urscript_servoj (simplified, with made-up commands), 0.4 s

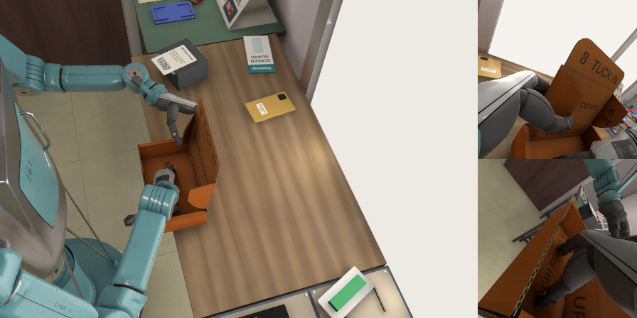R joints 32 23 -61 101 39 -53 -30, 394 5 814, 26 0 -97, 11 99 3, 96, tips 12 -10 123, 20 101 126, 4 101 126. L joints 9 23 -14 94 93 -43 7, 463 98 924, -5 -96 -26, -100 5 0, 37, tips 18 -20 125, 22 -72 128, 3 -71 129. Torso joints 356. Base. Camera 330 -554 1883, 21 49 -84, 95 -29 6
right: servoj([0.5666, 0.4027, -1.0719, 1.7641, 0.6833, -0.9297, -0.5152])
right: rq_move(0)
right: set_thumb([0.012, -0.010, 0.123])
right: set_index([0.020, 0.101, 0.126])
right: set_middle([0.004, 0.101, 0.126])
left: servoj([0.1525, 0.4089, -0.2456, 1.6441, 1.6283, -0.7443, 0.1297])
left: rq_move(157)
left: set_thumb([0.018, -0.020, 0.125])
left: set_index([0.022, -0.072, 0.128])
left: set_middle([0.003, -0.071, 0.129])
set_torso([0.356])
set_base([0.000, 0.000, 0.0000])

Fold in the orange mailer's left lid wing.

right: servoj([0.5623, 0.4023, -1.0794, 1.7406, 0.6829, -0.9229, -0.5259])
right: rq_move(38)
right: set_thumb([0.015, -0.006, 0.124])
right: set_index([0.021, 0.101, 0.126])
right: set_middle([0.004, 0.101, 0.125])
left: servoj([0.1568, 0.4083, -0.2460, 1.6401, 1.6279, -0.7449, 0.1307])
left: rq_move(209)
left: set_thumb([0.018, -0.024, 0.124])
left: set_index([0.021, -0.057, 0.126])
left: set_middle([0.004, -0.055, 0.125])
set_base([0.000, 0.000, 0.0003])
